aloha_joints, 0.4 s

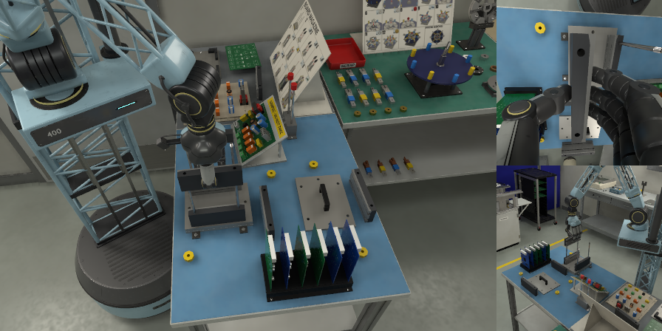R joints 5 26 37 123 -17 41 -111, 513 238 240, -9 3 -100, -89 44 9, 17, tips 0 -21 176, 30 19 178, 0 20 178, -30 20 178. Torso joints 630. Base. Camera 1076 29 928, -58 33 -75, 53 85 -4
[0.095, 0.460, 0.643, 2.138, -0.304, 0.713, -1.936, 0.11, 0.000, -0.021, 0.176, 0.030, 0.019, 0.178, 0.000, 0.020, 0.178, -0.030, 0.020, 0.178, 0.630, 0.000, 0.000, 0.000]

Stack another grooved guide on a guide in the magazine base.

[0.004, 0.571, 0.536, 2.161, -0.393, 0.578, -1.872, 0.01, 0.000, 0.003, 0.165, 0.030, 0.005, 0.173, 0.000, 0.007, 0.174, -0.030, 0.008, 0.173, 0.630, 0.000, 0.000, 0.000]
